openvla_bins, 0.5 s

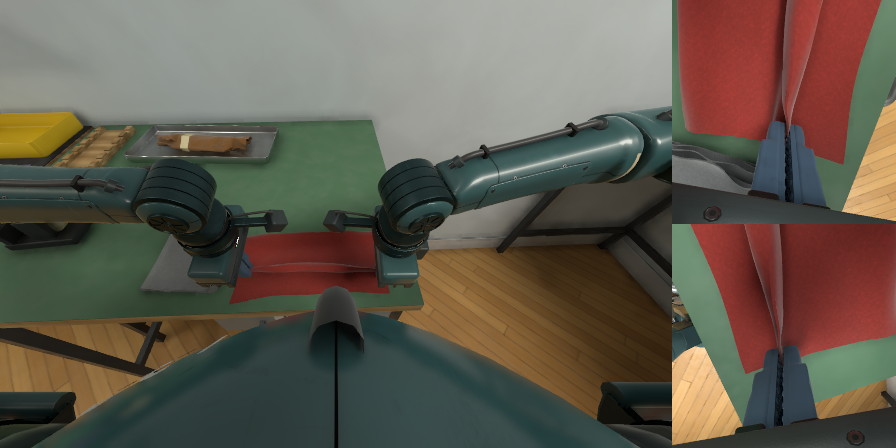R 82 80 427, 1 51 86, 0 -86 51, 2. L -163 79 428, 0 52 86, -1 86 -52, 2. Base. Head 0 50. Camera 1228, 0 -64 -77

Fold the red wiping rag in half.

127 138 129 129 126 126 0 127 140 127 128 127 126 0 128 128 128 128 128
